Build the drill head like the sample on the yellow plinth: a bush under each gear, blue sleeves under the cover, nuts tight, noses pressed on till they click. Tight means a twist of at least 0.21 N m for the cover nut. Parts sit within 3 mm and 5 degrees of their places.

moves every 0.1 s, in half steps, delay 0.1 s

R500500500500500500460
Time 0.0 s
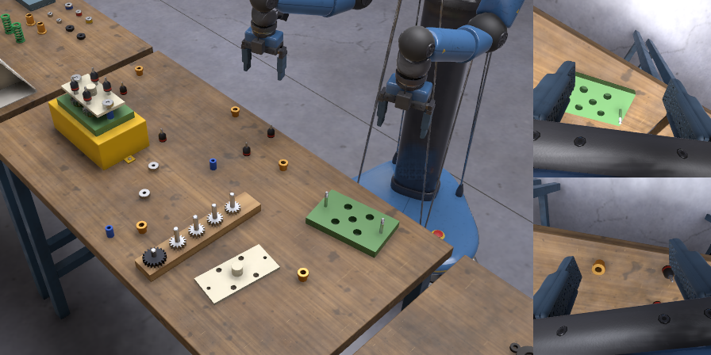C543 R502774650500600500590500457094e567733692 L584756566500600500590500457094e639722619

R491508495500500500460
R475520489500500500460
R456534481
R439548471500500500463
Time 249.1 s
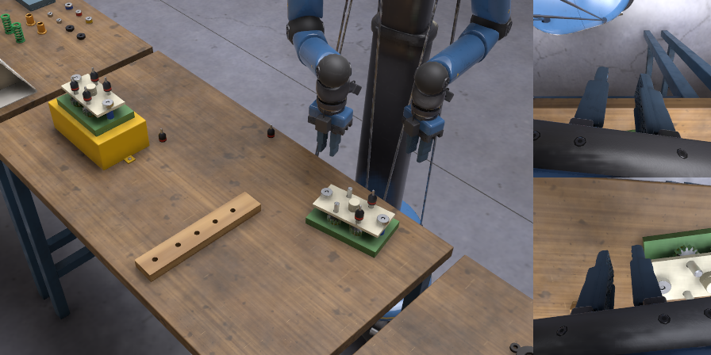C543 R539776571500600499585499447022e528737648 L597782573500600500554500416031e646725636

R438520586
R438520586
R438518588
R440518588
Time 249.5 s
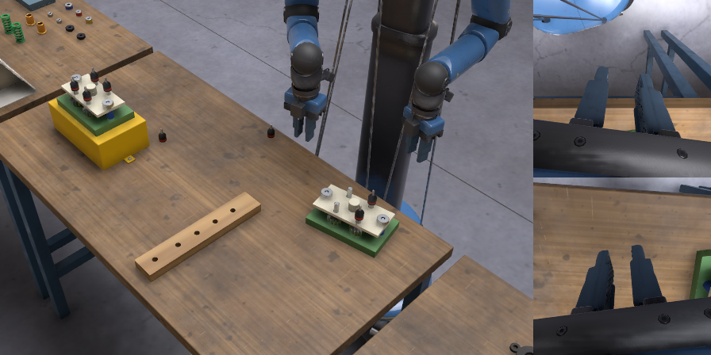C543 R526780590501600499585499447022e527736669 L597782573500600500554500416031e646725636

R440520586
R441522580
R446524572
R460524554
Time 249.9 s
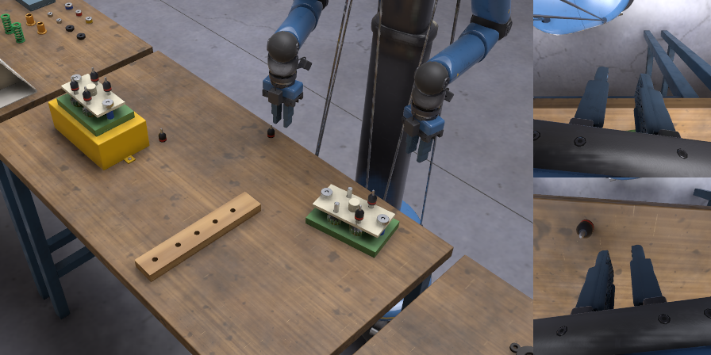C543 R512784610501600499585499447022e536732686 L597782573500600500554500416031e646725636

R476522532
R489514513
R496506504
hold
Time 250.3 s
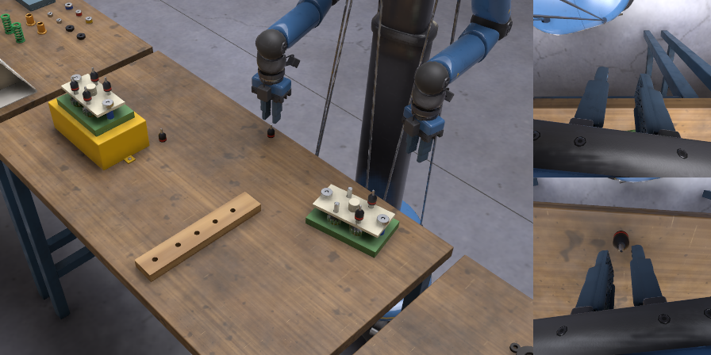C543 R507789618500600499585499447022e544730689 L597782573500600500554500416031e646725636

hold
R500516500
R500532500
R500536500
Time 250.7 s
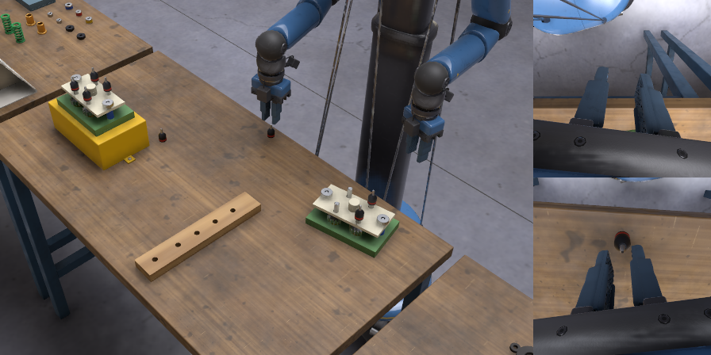C543 R506790618500600500585500447022e544730689 L597782573500600500554500416031e646725636

R500530500
R500516500
hold
hold
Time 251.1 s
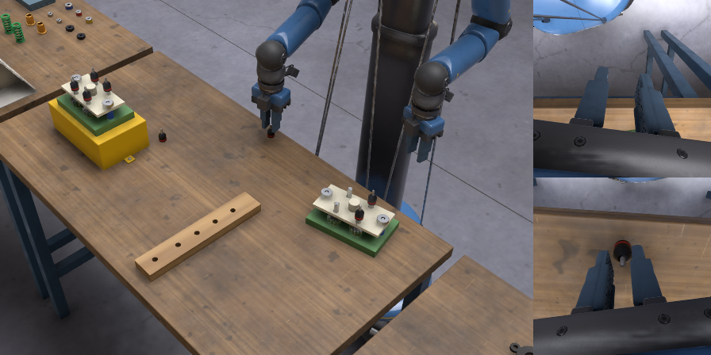C543 R506797618500600500585500447022e544730688 L597782573500600500554500416031e646725636

R500500500500500500478
hold
hold
hold
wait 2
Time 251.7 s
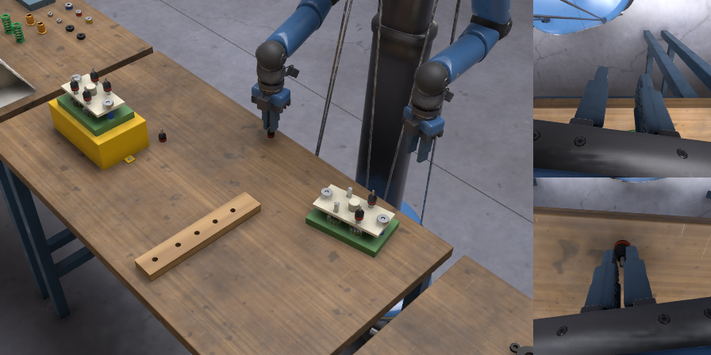C543 R506797618500600500585500447005e544730688 L597782573500600500554500416031e646725636

hold
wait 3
R503480494
R509460487
R519458470
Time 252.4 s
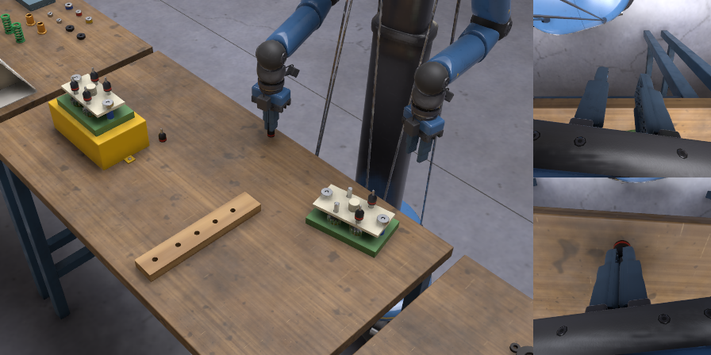C543 R507795617500600500585500447005e543730688 L597782573500600500554500416031e646725636

R532462449
R544468428
R549474417
R552478415
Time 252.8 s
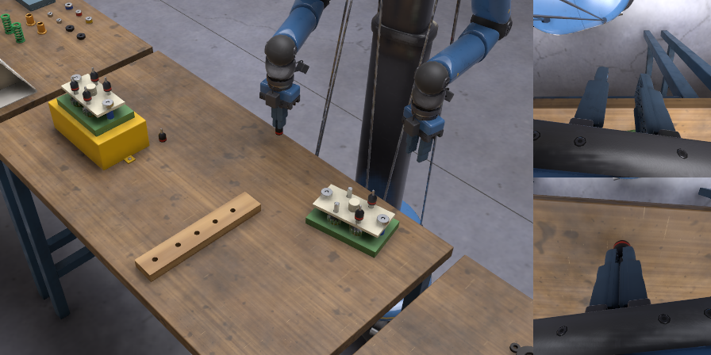C543 R513787607499600500585500447005e534733684 L597782573500600500554500416031e646725636

R554478415
R556478414
R554476413
R554476415
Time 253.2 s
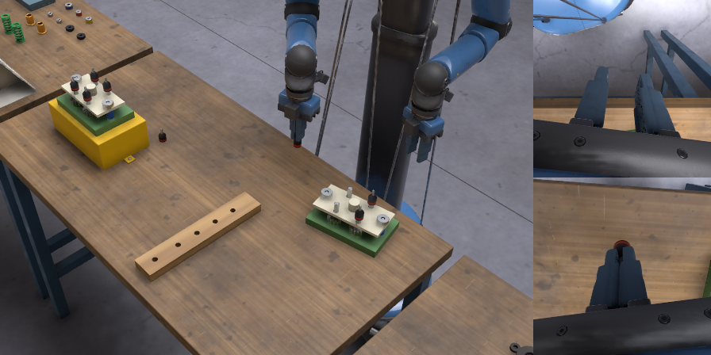C543 R527781586500600500585500447005e527737662 L597782573500600500554500416031e646725636

R554478415
R552478415
R552476415
R554476415
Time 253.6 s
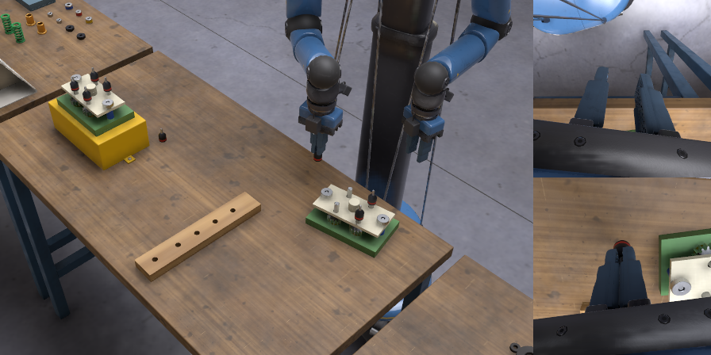C543 R537777569500600500585500447005e528737647 L597782573500600500554500416031e646725636

R553476417
R549482423
R542488430
R530500451
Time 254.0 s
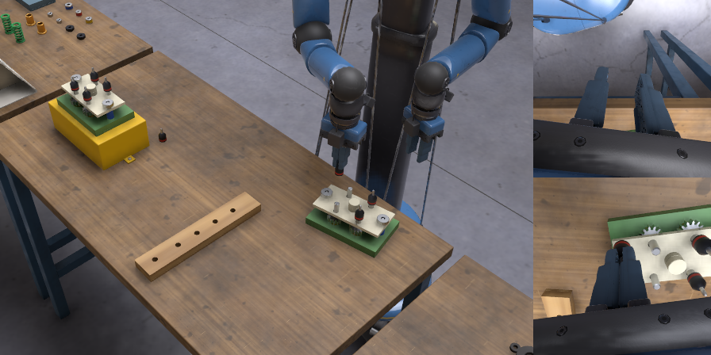C543 R548773551500600500584500446005e533732627 L597782573500600500554500416031e646725636

R519508472
R509508487
hold
hold
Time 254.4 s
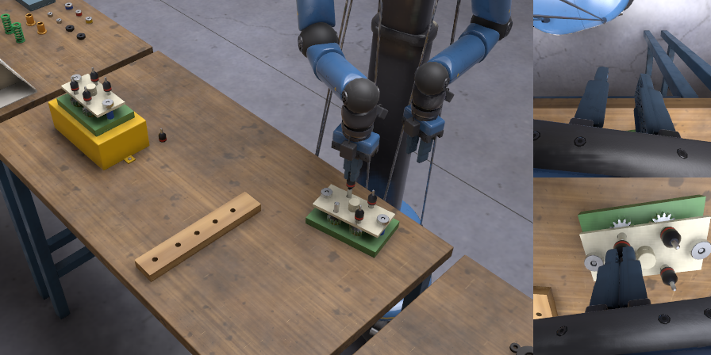C543 R553773543500600500585500447005e536729620 L597782573500600500554500416031e646725636

hold
R500506500
R500512500 L500500500
R500514502
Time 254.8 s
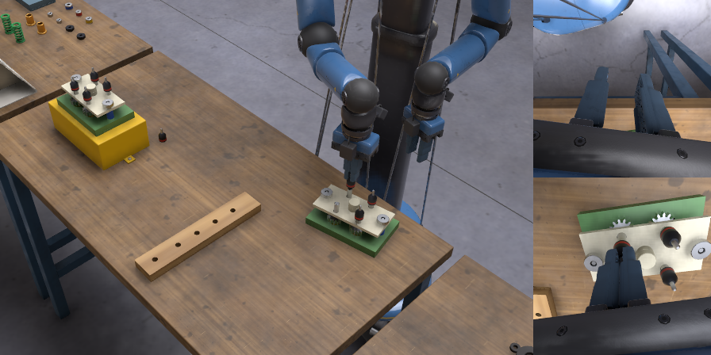C543 R553774543500600500585500447005e536729620 L597782573500600500554500416031e646725636

R500512502
hold
R500502500
hold
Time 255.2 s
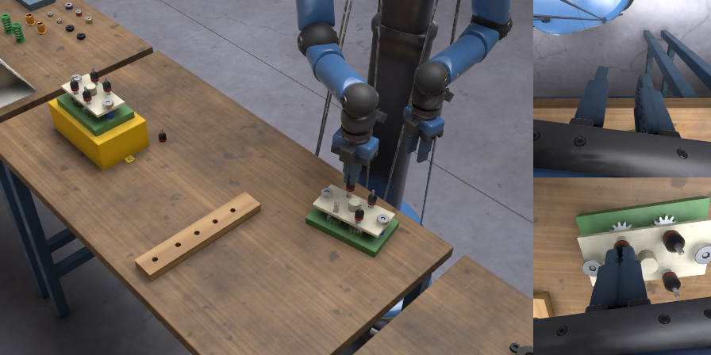C543 R553777543500600500585500447005e536729621 L597782573500600500554500416031e646725636

hold
R500508500
R500518500
R500524502
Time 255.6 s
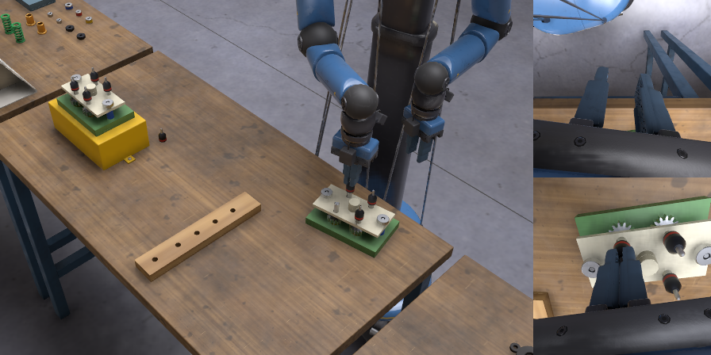C543 R553778543500600500585500447005e535729621 L597782573500600500554500416031e646725636

R500522502
R500526502
R498532502
R498532502
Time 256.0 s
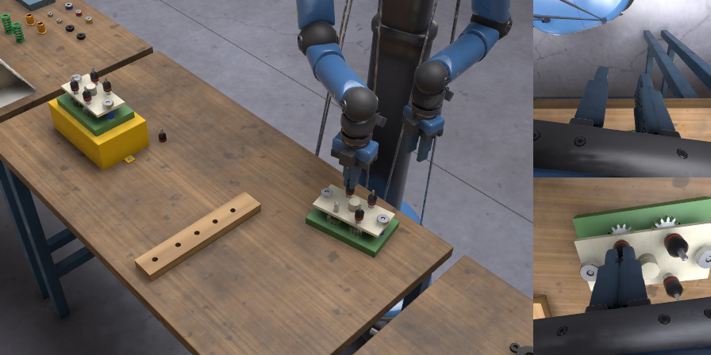C543 R553779543500600499584499447005e535729621 L597782573500600500554500416031e646725636

R498530502
R498518502
R500504502
R500502502
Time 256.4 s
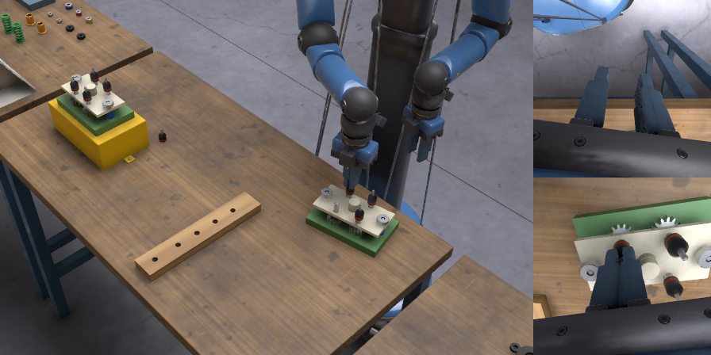C543 R553779543500600499584500447005e535730621 L597782573500600500554500416031e646725636

hold
hold
hold
R500502502502500500510
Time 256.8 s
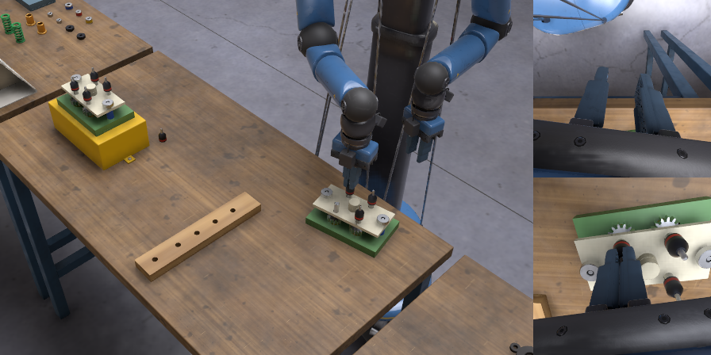C543 R553779543500600499585500447005e535729621 L597782573500600500554500416031e646725636

R500502500502500500508
hold
hold
hold
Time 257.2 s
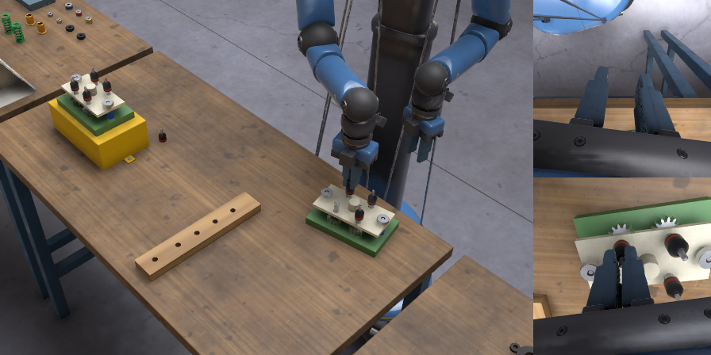C543 R553780543500600500585500447014e536729621 L597782573500600500554500416031e646725636

hold
R500494500
R498476502
R494456503500500500509
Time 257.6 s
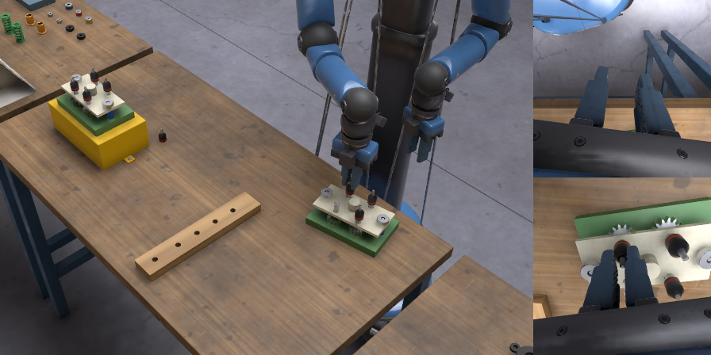C543 R553779544500600500585500447013e536729621 L597782573500600500554500416031e646725636

R479452512
R461462524
R437484537
R416502547
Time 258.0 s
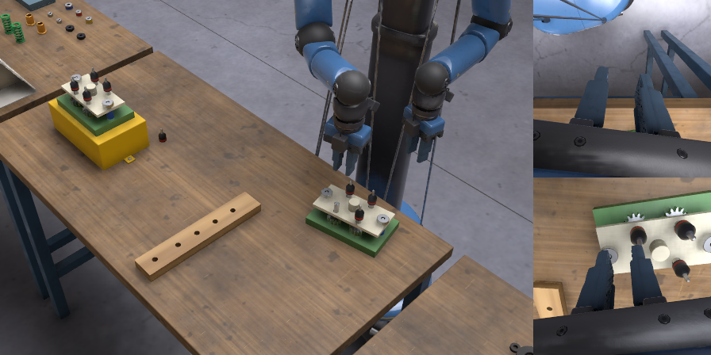C543 R547770547500600500585500447022e534730623 L598782573500600500554500416031e646725636

R405512554
R405514554
R407514554
R407514554
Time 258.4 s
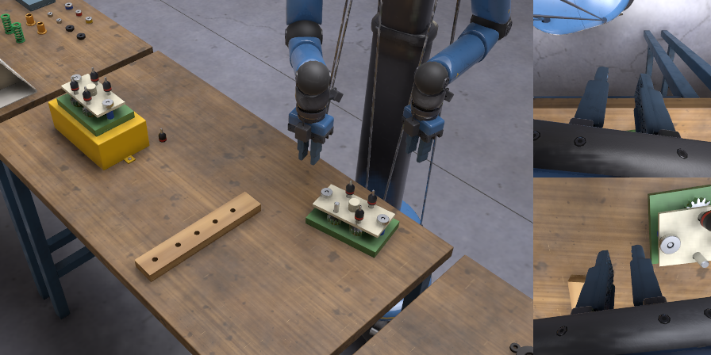C543 R526772559500600500585500447022e528734634 L597782573500600500554500416031e646725636

R405514554
R406514552
R405514554
R405514554
